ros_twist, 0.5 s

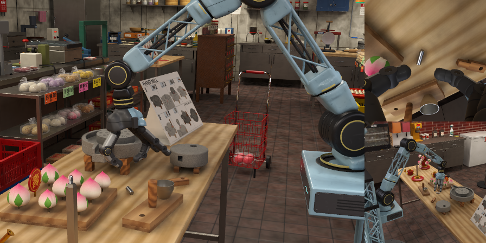R 706 98 91, -9 0 -100, -68 -73 7, 39, tips 0 -37 161, 30 125 157, 0 26 160, -30 125 157. Camera 313 1403 539, 17 -96 -22, -98 -18 3

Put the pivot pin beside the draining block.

twist: {linear: {x: -0.003, y: 0.009, z: -0.098}, angular: {x: 0.12, y: 0.10, z: -0.41}}
gripper: {position: 0.026}
thumb: {thumb_x: 0.000, thumb_y: 0.015, thumb_z: -0.001}
index: {index_x: 0.000, index_y: 0.000, index_z: 0.000}
middle: {middle_x: 0.000, middle_y: -0.003, middle_z: -0.001}
ring: {ring_x: 0.000, ring_y: 0.000, ring_z: 0.000}
